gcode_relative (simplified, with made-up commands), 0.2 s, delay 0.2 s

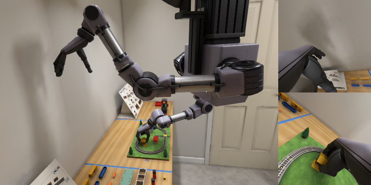R 281 -332 906, -1 0 -100, 89 -45 0, 27, tips 15 26 124, 22 69 125, 5 69 125, -12 43 55, -28 40 51. L 623 -33 1485, 0 0 -100, -100 0 0, 96, tips 15 12 123, 26 -105 124, 5 -106 125, -16 -106 122, -40 -102 103. Base. Camera 528 714 1606, -21 -93 -30, -97 23 -5

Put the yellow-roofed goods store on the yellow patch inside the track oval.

T1 G91 G1 X0.0 Y0.5 Z-0.3 A0.3 B0.0 C0.1 S12.6
